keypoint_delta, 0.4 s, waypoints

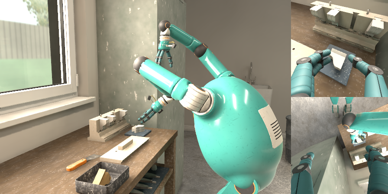R 117 50 1617, 0 100 0, -63 0 -78, 126, tips 0 -75 146, 12 74 147, -12 74 147. L -26 361 1511, -78 63 -2, -3 1 100, 43, tips 0 31 145, 12 -30 146, -12 -30 146. Base. Camera 448, 0 15 99, 100 0 0

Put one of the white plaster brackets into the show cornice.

R500500500 L501500504502500503500500503t500500500i500501500m500501500 B500500500
